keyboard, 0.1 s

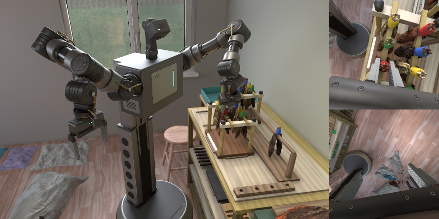R -268 527 752, 0 100 0, -61 0 -79, 110. L 317 677 1288, -5 93 37, 99 0 14, 21. Camera 931, -1 46 89, 100 3 0

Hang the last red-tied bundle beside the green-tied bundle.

L> z23
